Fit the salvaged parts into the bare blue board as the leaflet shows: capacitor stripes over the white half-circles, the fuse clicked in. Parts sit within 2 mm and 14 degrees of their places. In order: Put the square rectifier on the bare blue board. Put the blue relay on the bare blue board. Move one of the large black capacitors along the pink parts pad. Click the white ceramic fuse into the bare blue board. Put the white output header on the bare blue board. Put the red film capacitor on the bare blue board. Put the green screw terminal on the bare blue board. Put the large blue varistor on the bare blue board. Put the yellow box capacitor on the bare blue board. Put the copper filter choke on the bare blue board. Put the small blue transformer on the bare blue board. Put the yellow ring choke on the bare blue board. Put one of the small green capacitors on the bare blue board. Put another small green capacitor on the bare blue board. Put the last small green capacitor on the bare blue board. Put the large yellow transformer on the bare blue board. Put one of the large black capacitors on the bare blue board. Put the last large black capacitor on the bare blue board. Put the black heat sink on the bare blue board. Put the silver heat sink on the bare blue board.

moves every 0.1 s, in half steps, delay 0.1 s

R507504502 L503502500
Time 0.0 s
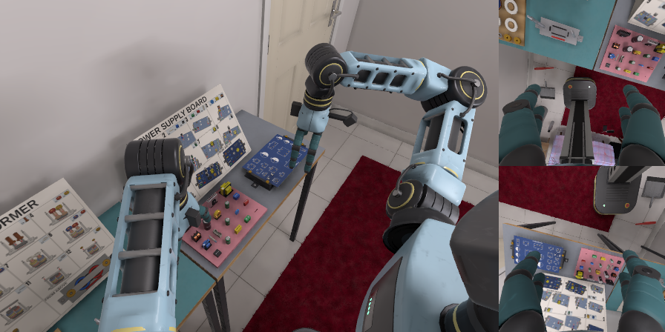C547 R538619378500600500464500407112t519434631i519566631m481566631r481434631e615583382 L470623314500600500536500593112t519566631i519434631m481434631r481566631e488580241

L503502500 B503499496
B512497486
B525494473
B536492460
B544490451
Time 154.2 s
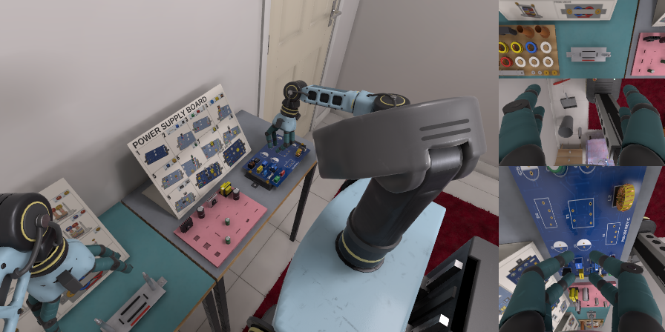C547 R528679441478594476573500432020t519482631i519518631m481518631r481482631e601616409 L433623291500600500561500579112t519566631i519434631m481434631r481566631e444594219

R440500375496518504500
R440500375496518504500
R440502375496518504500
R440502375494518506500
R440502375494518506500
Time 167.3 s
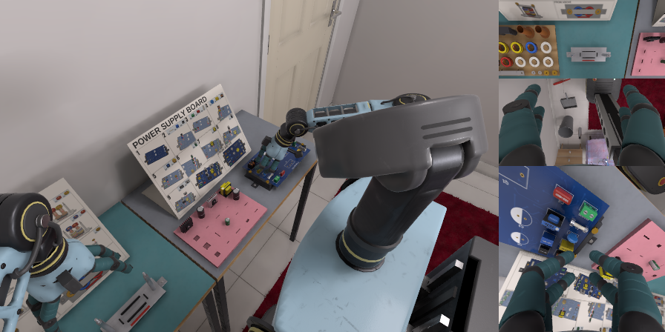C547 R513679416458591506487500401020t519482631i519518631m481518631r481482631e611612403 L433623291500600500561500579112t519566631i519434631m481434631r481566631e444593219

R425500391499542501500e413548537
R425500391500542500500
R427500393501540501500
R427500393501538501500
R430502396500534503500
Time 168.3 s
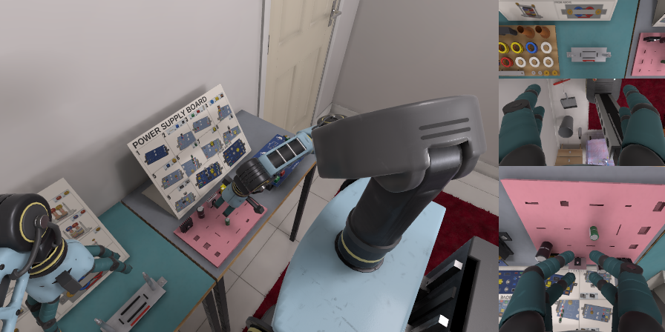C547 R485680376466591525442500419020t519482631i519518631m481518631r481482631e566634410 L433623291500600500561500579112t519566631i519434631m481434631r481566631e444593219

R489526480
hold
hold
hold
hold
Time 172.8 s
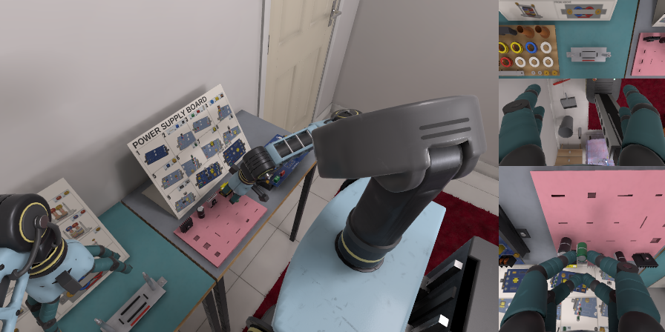C547 R491679390466591525440500420010t519487630i519513631m481506628r481495628e578629412 L433623291500600500561500579112t519566631i519434631m481434631r481566631e444594219

R560502623501502499500
R560500623
R562502624
R563500623
R562500621
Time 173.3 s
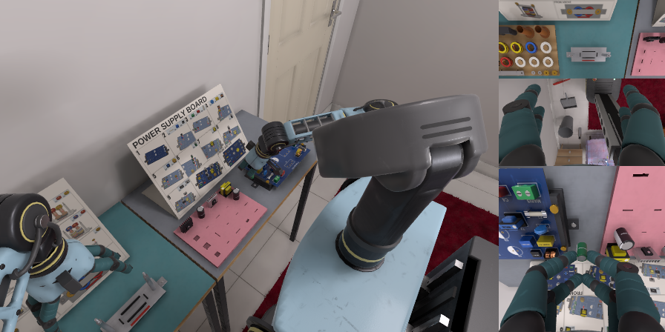C547 R504679416467591526440501420010t519487630i519513631m481506628r481495628e597620410 L433623291500600500561500579112t519566631i519434631m481434631r481566631e444593219

R562500621
R560502623
R560500623
R560500623
R562500621
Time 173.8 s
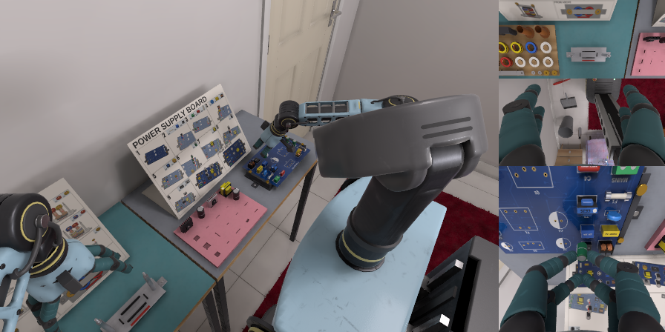C547 R516679442467591525440500420010t519487630i519513631m481506628r481495628e606615406 L433623291500600500561500579112t519566631i519434631m481434631r481566631e444593219

R560500620503502500500
R558502611
R551506601
R543518584
R533528566
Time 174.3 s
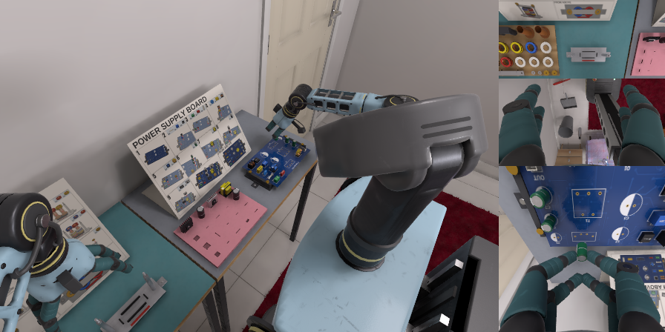C547 R528679467467591526439501421010t519487630i519513631m481506628r481495628e606615406 L433623291500600500561500579112t519566631i519434631m481434631r481566631e444593219

R521536541
R512536521
R506526509
hold
hold
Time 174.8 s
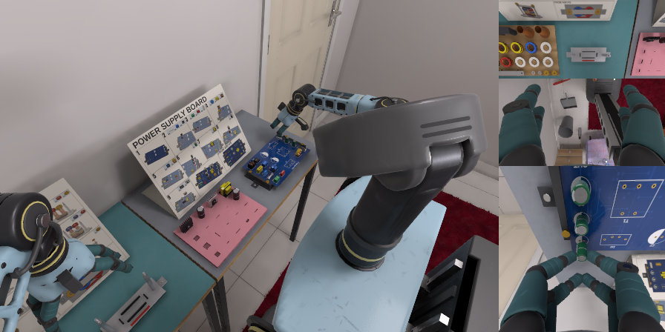C547 R533685477467591526439501421010t519487630i519513631m481506628r481495628e602618408 L433623291500600500561500579112t519566631i519434631m481434631r481566631e444593219

hold
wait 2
R500500497
R499500496
R499498496
hold
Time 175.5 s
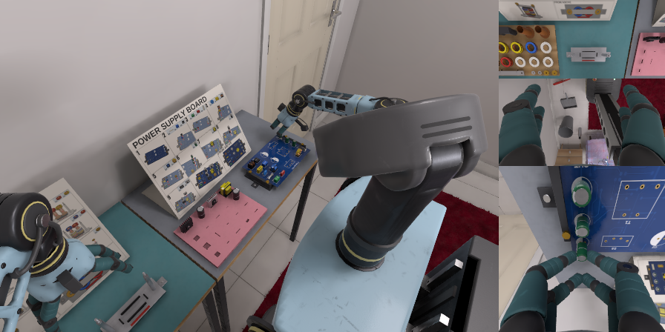C547 R533686477467591527439501421010t519487630i519513631m481506628r481495628e602618408 L433623291500600500561500579112t519566631i519434631m481434631r481566631e444593219

R500500497
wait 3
R501502496499498501500
hold
R503504497
R501506499
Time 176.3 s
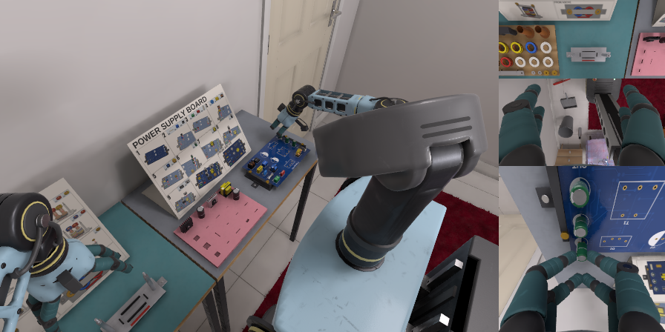C547 R533686476467591526439500420010t519487630i519513631m481506628r481495628e602618408 L433623291500600500561500579112t519566631i519434631m481434631r481566631e444593219

R501508499
R500508497
R500508497
R500508497
hold
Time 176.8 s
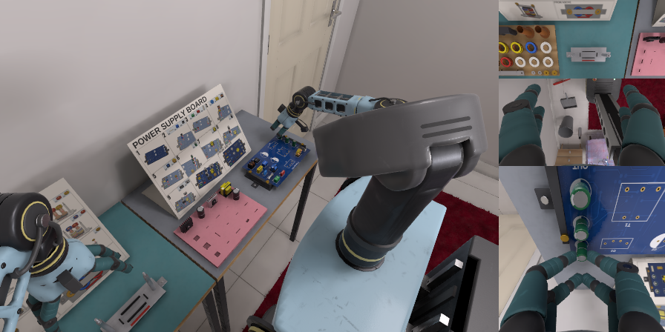C547 R533687476467591526440500420010t519487630i519513631m481506628r481495628e602619408 L433623291500600500561500579112t519566631i519434631m481434631r481566631e444593219

hold
hold
Rt500508497i500487495m500493497r500507497
Rt500503499i500496499m500498499r500502499
Rt500499500i500501500m500501500r500499500
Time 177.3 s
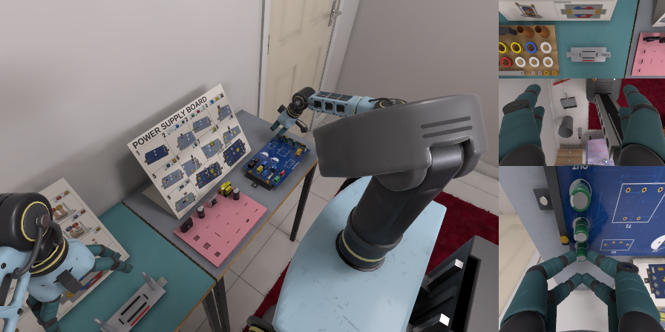C547 R533688476467591526440500420010t518487630i519513631m481506628r481494628e602619408 L433623291500600500561500579112t519566631i519434631m481434631r481566631e444593219

Rt500497500i500503500m500503500r500497500
hold
Rm500502500
R501498499m500503500r500497500
R500482497m500505501r500494501
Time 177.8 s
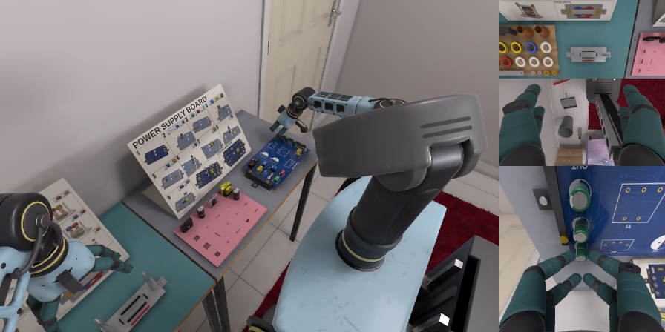C547 R533688476467591526440500420016t518484630i519516631m481509629r481491629e602619408 L433623291500600500561500579112t519566631i519434631m481434631r481566631e444593219

R497466494t500494501i500506500m500511502r500488502
R485452479t500485501i500515500m500519502r500480502
R472448460m500517502
R453460434t500491500m500512501r500488501
R438474416m500506500
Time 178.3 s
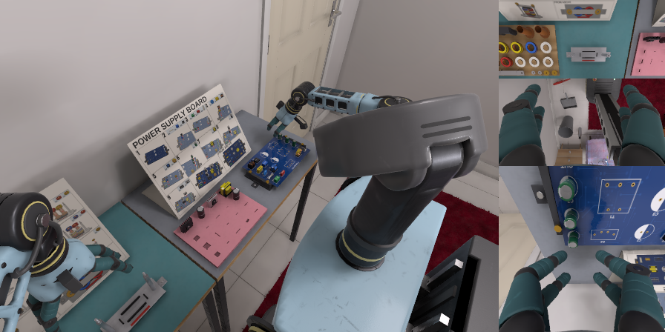C547 R530680472467591526440501420042t518470631i519529631m481527631r481473631e604617407 L433623291500600500561500579112t519566631i519434631m481434631r481566631e444593219

R427488401r500497500
R422496397
R422500394m500501500
R421502393e473508512
R421500393
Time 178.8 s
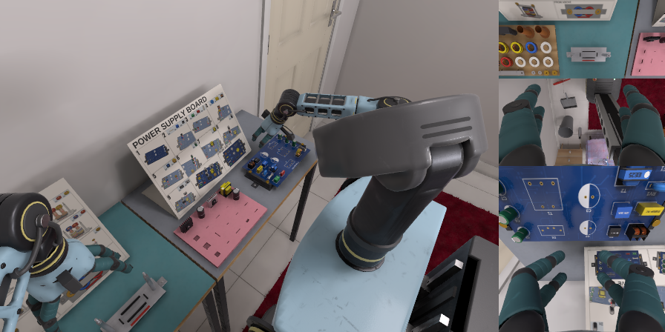C547 R514678452467591526439501420046t518469631i519531631m481531631r481469631e603617408 L433623291500600500561500579112t519566631i519434631m481434631r481566631e444593219

R421500393
R421500393
R421502393
R422502394
R424502396
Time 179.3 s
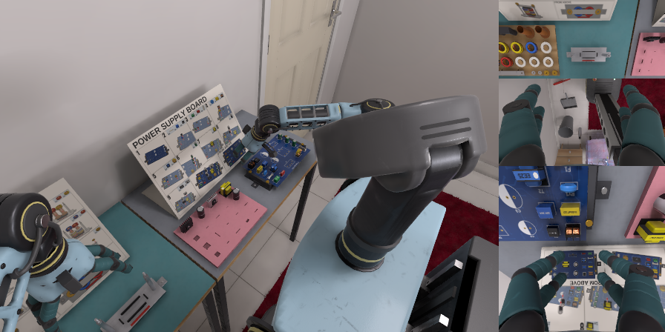C547 R497678430467591526439501420046t518469631i519531631m481531631r481469631e593621411 L433623291500600500561500579112t519566631i519434631m481434631r481566631e444594219

R429502401
R435502410e424522504
R445506423e432516502
R454510436
R468518453
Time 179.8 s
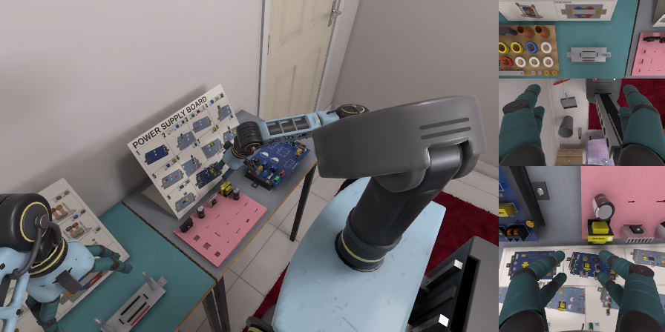C547 R483678411467591526439501420046t518469631i519531631m481531631r481469631e578627412 L433623291500600500561500579112t519566631i519434631m481434631r481566631e444593219

R479522467
R489518483
hold
hold
hold
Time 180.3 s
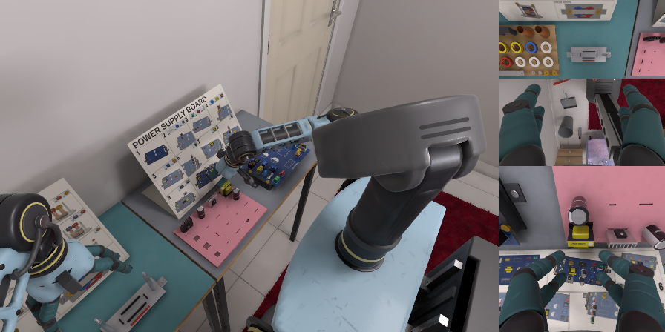C547 R479681406467591526440501420046t518469631i519531631m481531631r481469631e571629412 L433623291500600500561500579112t519566631i519434631m481434631r481566631e444593219

R503502500
hold
R504502501
R504502501
hold
R503502500
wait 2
R501516499
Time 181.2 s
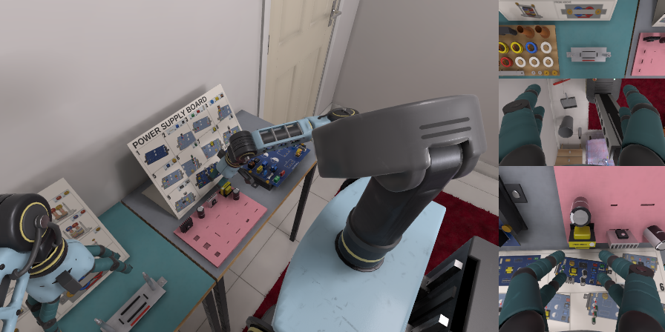C547 R480681406467591526440500420046t518469631i519531631m481531631r481469631e572629412 L433623291500600500561500579112t519566631i519434631m481434631r481566631e444593219

R501530499499500501500
R501538499
R503536500
R503526500
R503516500
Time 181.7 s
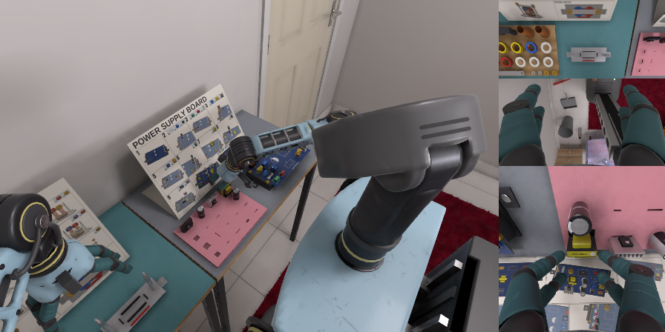C547 R479687406466591525440500420046t518469631i519531631m481531631r481469631e572631411 L433623291500600500561500579112t519566631i519434631m481434631r481566631e444593219

hold
R501504499
hold
Rt500511500i500489500m500489500r500511500
Rt500504499i500495499m500495499r500505499
Rt500504500i500496500m500496500r500504500
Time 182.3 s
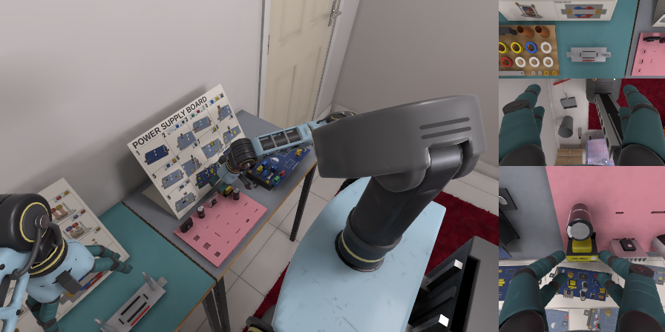C547 R480688406466591525440500420043t518471631i519530631m481530631r481470631e572632411 L433623291500600500561500579112t519566631i519434631m481434631r481566631e444593219

Rt500500499i500500499m500495500r500505500
Rr500504501
Rr500504500
Rt500503499i500495499m500497499r500503499
Rt500508499i500488498m500492497r500508497
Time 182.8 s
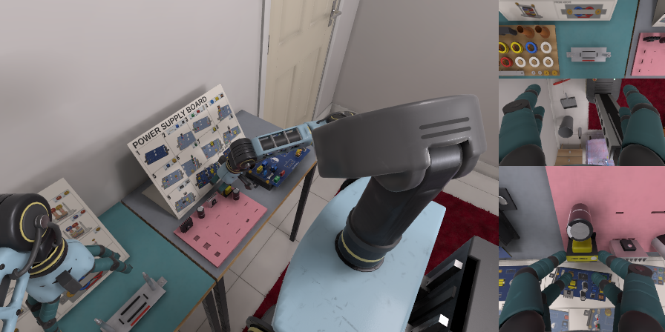C547 R479688406466591525440500420040t518472631i519529631m481521631r481478631e572632411 L433623291500600500561500579112t519566631i519434631m481434631r481566631e444593219

Rt500511497i500482495m500487495r500514495
Rt500511498m500488496
R503498500t500512497i500481495m500491497r500509497
R503494500
R501488499
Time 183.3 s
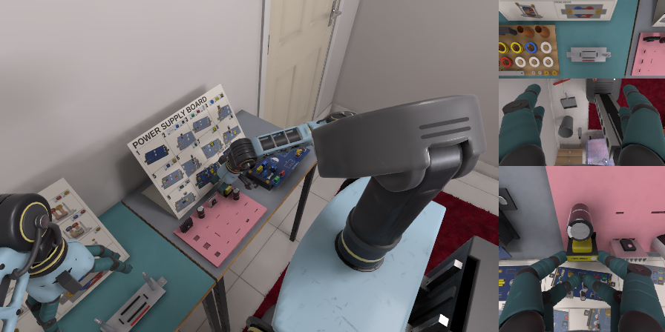C547 R480688406466591525440500420036t518474631i519527631m481508626r481492626e572632411 L433623291500600500561500579112t519566631i519434631m481434631r481566631e444593219

R501482499m500499500
R501482499
R503486500
hold
hold
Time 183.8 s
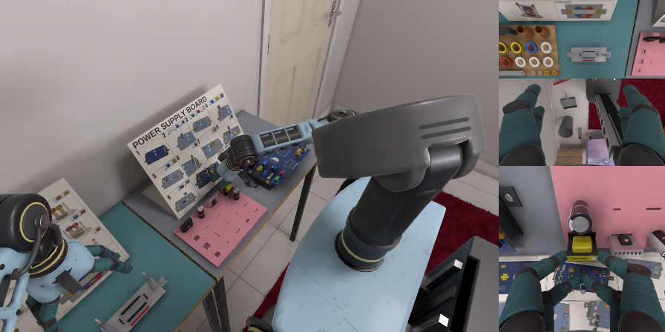C547 R480685406466591525440500420036t518474631i519527631m481507626r481492626e572631411 L433623291500600500561500579112t519566631i519434631m481434631r481566631e444593219

hold
hold
hold
R500500497
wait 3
R503484500
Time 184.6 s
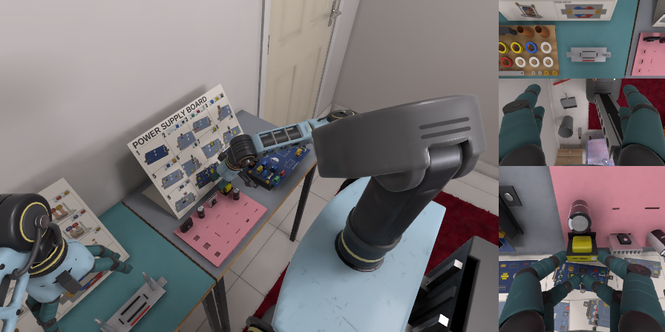C547 R479685406466591525440500420036t518474631i519527631m481507626r481492626e572631411 L433623291500600500561500579112t519566631i519434631m481434631r481566631e444593219

R506466503
R520450514
R538448530
R561460552
R581476569
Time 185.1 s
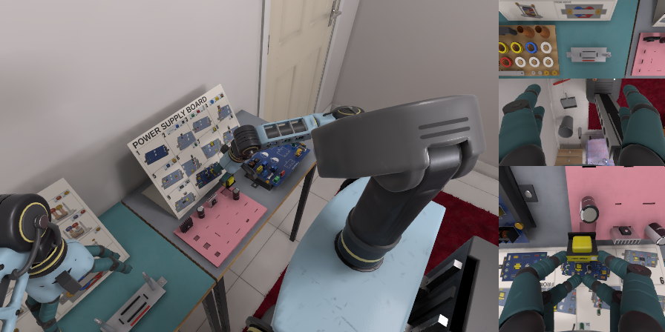C547 R483677409466591525440500420036t518474631i519527631m481507626r481493626e575628412 L433623291500600500561500579112t519566631i519434631m481434631r481566631e444593219

R593490582
R599498588
R600500589
R600500586
R600500586
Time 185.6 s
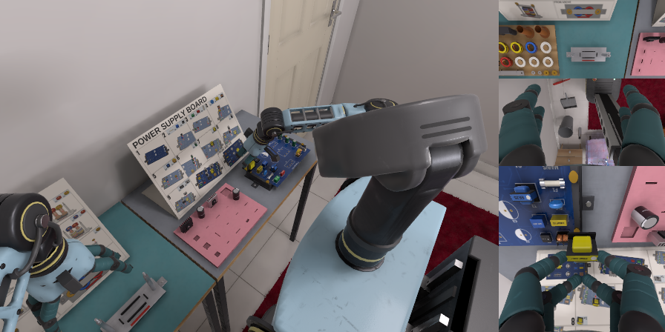C547 R502675426466591525440499420036t518474631i519527631m481507626r481493626e595620410 L433623291500600500561500579112t519566631i519434631m481434631r481566631e444593219

R600500586
R600500586
R599500585
R594504579
R584510572
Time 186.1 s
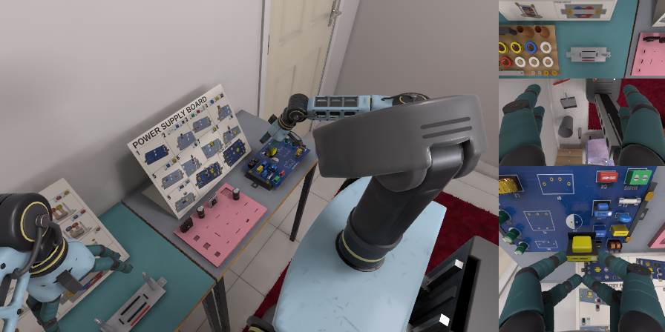C547 R523675445466591525440499420036t518474631i519527631m481507626r481493626e611612404 L433623291500600500561500579112t519566631i519434631m481434631r481566631e444593219

R568522559
R553534543
R534538526
R518536513
R508526503
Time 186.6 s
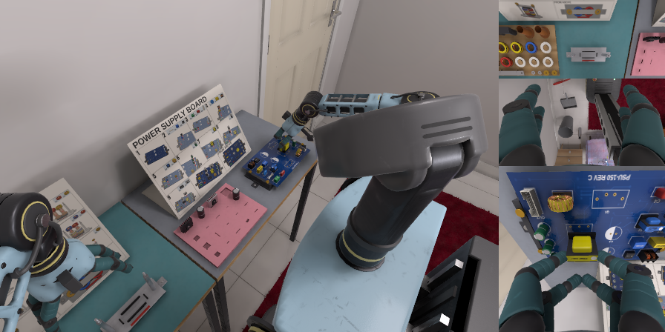C547 R535681456466591525440499420036t518474631i519527631m481507626r481493626e615609401 L433623291500600500561500579112t519566631i519434631m481434631r481566631e444593219

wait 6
R500498497
hold
hold
R500500497
hold
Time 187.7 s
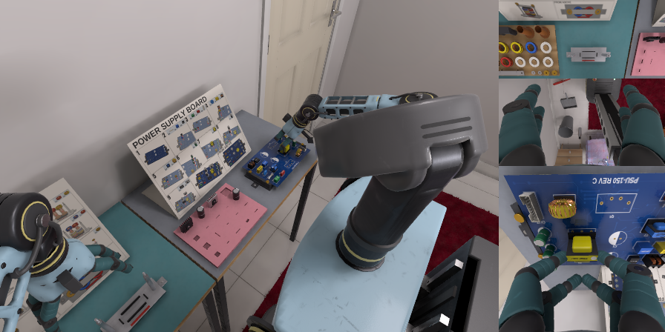C547 R536683456466591525440500420036t518474631i519527631m481507626r481493626e614609401 L433623291500600500561500579112t519566631i519434631m481434631r481566631e444593219

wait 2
R501502499
R501506499
R501508499
R500510497
R500508497
R500508497
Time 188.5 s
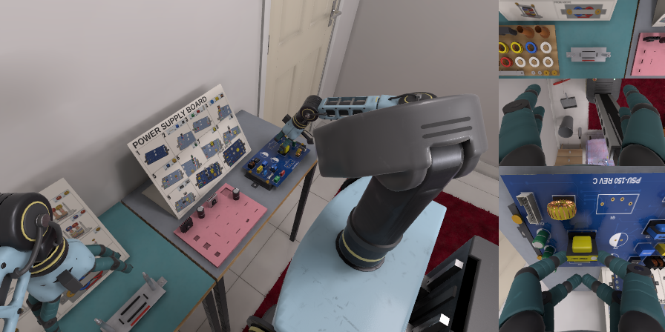C547 R535684456466591525440499420036t518474631i519527631m481507626r481493626e614610401 L433623291500600500561500579112t519566631i519434631m481434631r481566631e444593219

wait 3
Rt500506499i500491498
Rt500501500i500501500r500499500
Rt500498500i500502500m500502500r500498500
Rt500496500i500504500m500505501r500496501
Rt500494500i500505500m500515503r500486503
Rt500494500i500505500m500517503r500483503
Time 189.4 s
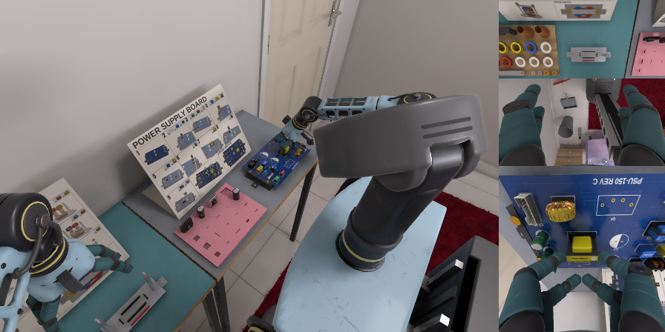C547 R535685456466591525440500420041t518472631i519530631m481509627r481491626e614610402 L433623291500600500561500579112t519566631i519434631m481434631r481566631e444593219

Rt500499500i500501500m500516503r500484503
Rt500502500i500498500m500511502r500489502
R501490499
R500472497m500504501r500496501
R489456486t500505500i500495500m500496501r500504501
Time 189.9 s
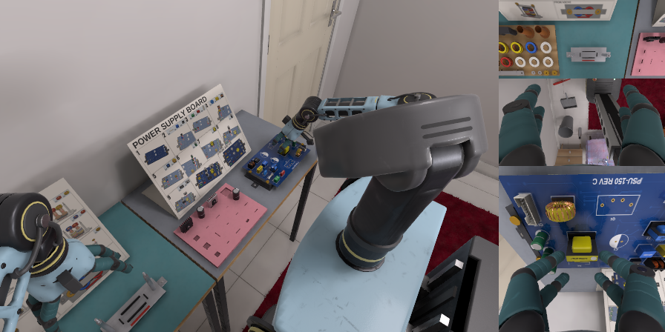C547 R535685456466591525440499420046t518469631i519532631m481528630r481472630e614610402 L433623291500600500561500579112t519566631i519434631m481434631r481566631e444593219

R471448470i500495500m500496500r500504500
R447454445t500505500i500495500m500495500r500504500
R426470424t500504500i500495500m500497500r500503500
R412486410t500502499i500497499m500496499r500503499
R405494402t500505499i500491498m500491498r500509498
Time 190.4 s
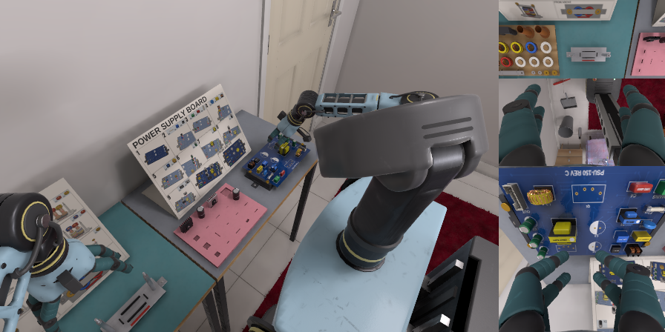C547 R528676448466591525440500420034t518475631i519526631m481524631r481475631e614610402 L433623291500600500561500579112t519566631i519434631m481434631r481566631e444593219

R403498399t500501500i500497500m500497500r500502500
R403500399t500505500i500493499m500494499r500506499e433536534
R401502398t500499501i500502501m500504501r500497501
R403500399i500503501
R403500399r500496501
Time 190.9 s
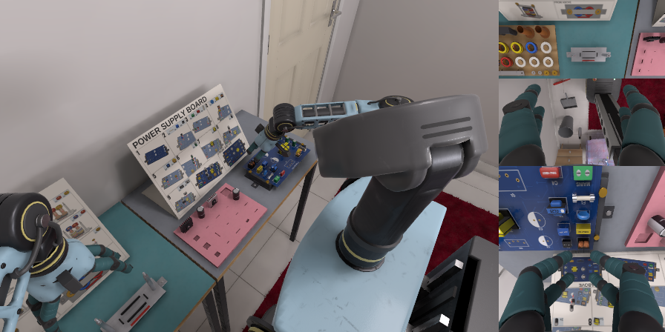C547 R508675428466591525439500420023t518480631i519519630m481518630r481481630e602617408 L433623291500600500561500579112t519566631i519434631m481434631r481566631e444593219

R403500397
R401500398t500499500e384538515
R401500398e380532508
R404500398
R404500398
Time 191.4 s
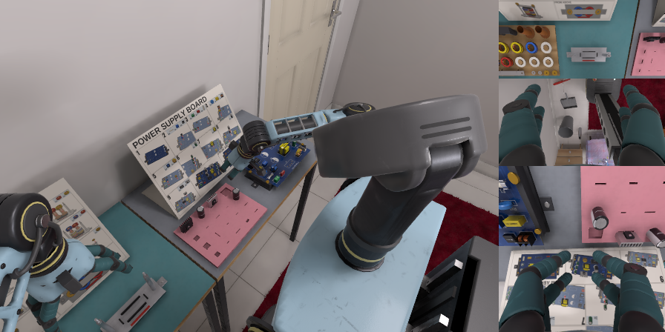C547 R487675407467591525439500420030t518477631i519523631m481523631r481477631e579626412 L433623291500600500561500579112t519566631i519434631m481434631r481566631e444593219

R408502402
R412502410
R423508418
R436516431
R454524447
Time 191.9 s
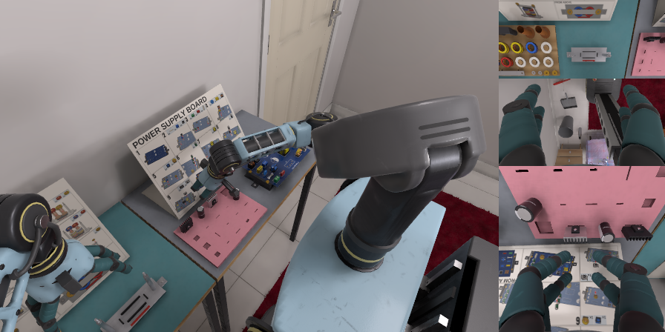C547 R467675388467591525439500420030t518477631i519523631m481523631r481477631e554632408 L433623291500600500561500579112t519566631i519434631m481434631r481566631e444593219

R471530467
R486528483
hold
R500510497
hold
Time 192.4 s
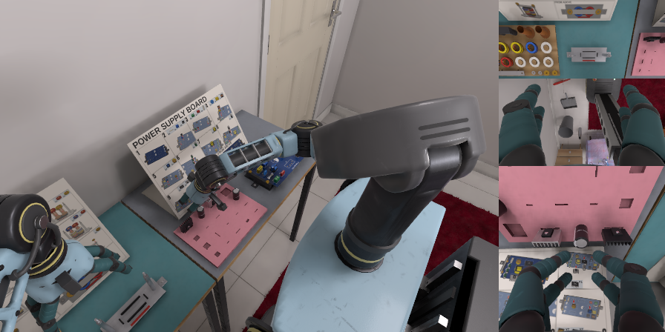C547 R460680380467591525440500420030t518477631i519523631m481523631r481477631e546635403 L433623291500600500561500579112t519566631i519434631m481434631r481566631e444593219

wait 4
R504500501
hold
hold
R503502503
hold
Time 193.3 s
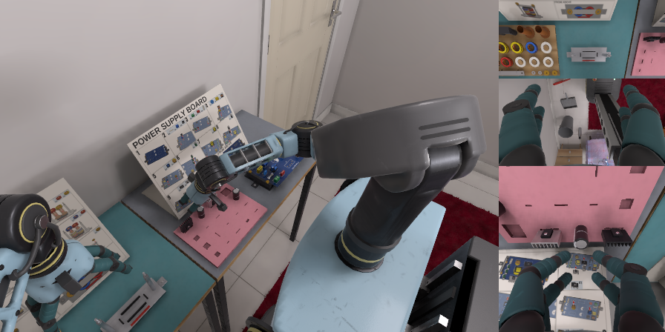C547 R460680380466591525440500420030t518477631i519523631m481523631r481477631e546635403 L433623291500600500561500579112t519566631i519434631m481434631r481566631e444593219

hold
hold
R503516500
R503530500e500500500
R503536500
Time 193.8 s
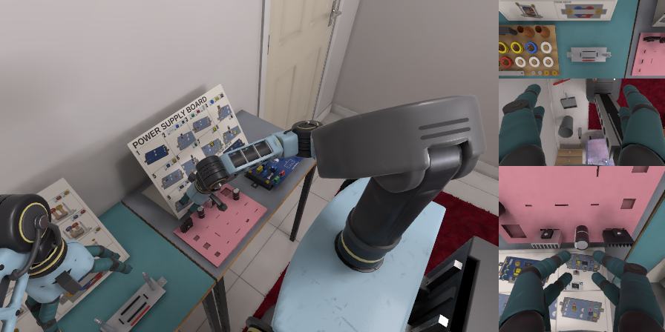C547 R460682381466591525440500420030t518477631i519523631m481523631r481477631e546635403 L433623291500600500561500579112t519566631i519434631m481434631r481566631e444593219

R503534500501500501500
R503526500
R504518499
hold
hold
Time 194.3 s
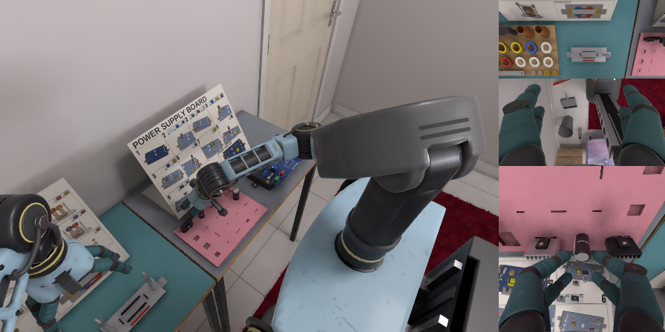C547 R460687381466590526440500420030t518477631i519523631m481523631r481477631e546636403 L433623291500600500561500579112t519566631i519434631m481434631r481566631e444593219

hold
Rt500505500i500495500m500496500r500504500
hold
Rt500505500i500495500m500496500r500504500
Rt500505500i500495500m500496500r500504500
Rt500500499i500500499m500496500r500504500
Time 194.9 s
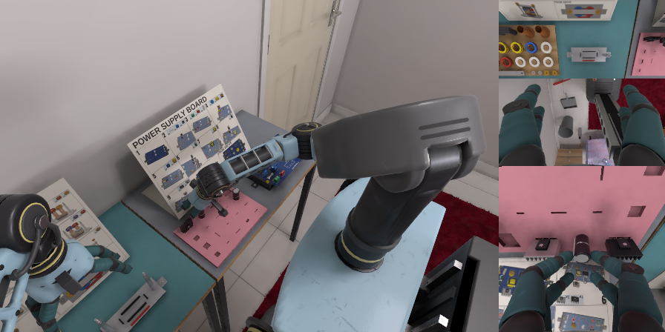C547 R460687381466590526440500420022t518481631i519520631m481519631r481481631e547637403 L433623291500600500561500579112t519566631i519434631m481434631r481566631e444593219

Rt500502499i500496499m500498500r500501500
Rt500506498i500490497m500493498r500507498
Rt500511496i500484494m500488495r500512495
Rt500512496i500482493m500487494r500514494
R500496500t500512496i500482493m500490496
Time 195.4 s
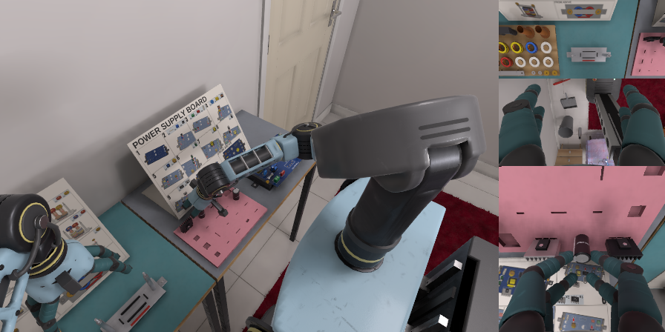C547 R460687381466590526440500420020t518482631i519518631m481512629r481488629e547637403 L433623291500600500561500579112t519566631i519434631m481434631r481566631e444593219

R501492501m500495498r500505498
R503484500
R503480500
hold
R501492499
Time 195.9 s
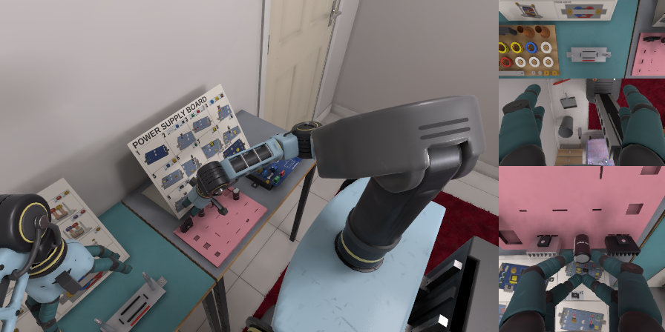C547 R460685381466590526440500420019t518483631i519518631m481506627r481494627e546636403 L433623291500600500561500579112t519566631i519434631m481434631r481566631e444593219

hold
hold
hold
R504482501
R507464504
R522450520
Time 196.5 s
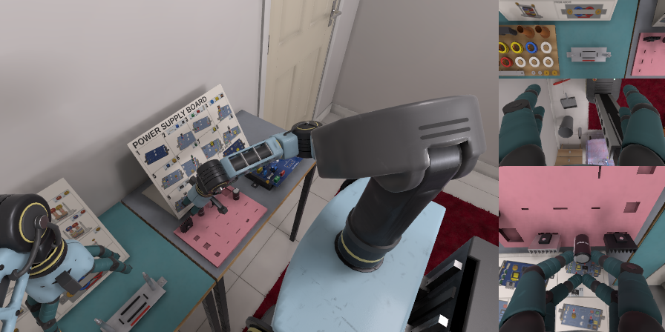C547 R460684381466590526440500420019t518483631i519518631m481506627r481494627e546635403 L433623291500600500561500579112t519566631i519434631m481434631r481566631e444593219

R540450539
R566462562
R584478581
R596492591
R600500595500500500500
